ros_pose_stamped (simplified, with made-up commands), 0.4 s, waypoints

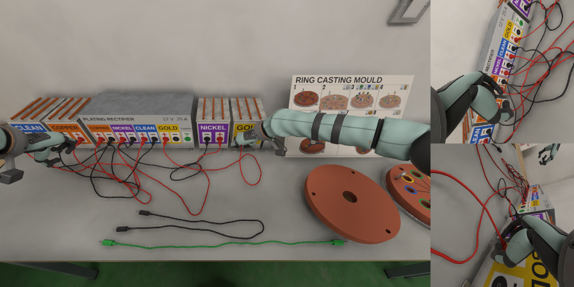R 614 -98 47, 41 0 -91, 0 100 0, 6, tips 16 26 90, 15 53 92, 5 36 61. L 468 411 161, 11 27 -96, -93 37 0, 9, tips 15 -24 91, 15 -55 91, 6 -37 62. Base. Head 0 34. Camera 184 1 507, 70 0 -72, 0 -100 0
right_pose: {position: {x: 0.6143, y: -0.0981, z: 0.0465}, orientation: {x: -0.003, y: 0.978, z: -0.001, w: 0.207}}
right_gripper: {position: 0.0058}
right_thumb: {thumb_x: 0.0160, thumb_y: 0.0262, thumb_z: 0.0902}
right_index: {index_x: 0.0152, index_y: 0.0531, index_z: 0.0915}
right_middle: {middle_x: 0.0053, middle_y: 0.0362, middle_z: 0.0607}
left_pose: {position: {x: 0.4682, y: 0.4115, z: 0.1605}, orientation: {x: -0.557, y: 0.817, z: 0.083, w: 0.122}}
left_gripper: {position: 0.0089}
left_thumb: {thumb_x: 0.0146, thumb_y: -0.0243, thumb_z: 0.0906}
left_index: {index_x: 0.0145, index_y: -0.0547, index_z: 0.0914}
left_middle: {middle_x: 0.0056, middle_y: -0.0369, middle_z: 0.0622}
base: {forward: 0.0000, left: 0.0000, turn_left: 0.000}
head: {pan: 0.000, tilt: 0.600}

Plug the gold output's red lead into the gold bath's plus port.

right_pose: {position: {x: 0.6141, y: -0.0973, z: 0.0463}, orientation: {x: -0.007, y: 0.979, z: 0.001, w: 0.204}}
right_gripper: {position: 0.0000}
right_thumb: {thumb_x: 0.0150, thumb_y: 0.0312, thumb_z: 0.0902}
right_index: {index_x: 0.0152, index_y: 0.0458, index_z: 0.0917}
right_middle: {middle_x: 0.0053, middle_y: 0.0362, middle_z: 0.0625}
left_pose: {position: {x: 0.4679, y: 0.4109, z: 0.1602}, orientation: {x: -0.557, y: 0.817, z: 0.083, w: 0.123}}
left_gripper: {position: 0.0095}
left_thumb: {thumb_x: 0.0147, thumb_y: -0.0244, thumb_z: 0.0906}
left_index: {index_x: 0.0144, index_y: -0.0545, index_z: 0.0914}
left_middle: {middle_x: 0.0055, middle_y: -0.0370, middle_z: 0.0624}
base: {forward: 0.0001, left: 0.0000, turn_left: 0.000}
